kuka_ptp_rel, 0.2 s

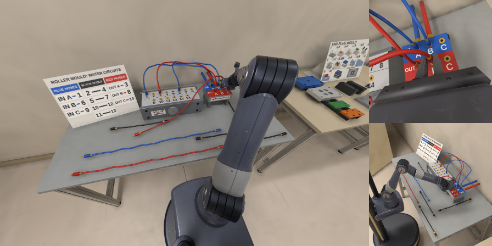R joints 30 38 73 40 34 -57, 654 -250 957, 71 0 -70, 0 -100 0, 15. Torso joints 404. Base. Head -11 50. Camera 16 137 1425, 62 -13 -77, -20 -98 0

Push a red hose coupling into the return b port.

PTP_REL {A1 -0.06, A2 0.10, A3 0.19, A4 0.24, A5 -0.26, A6 -0.26}
GRIP(0.3)
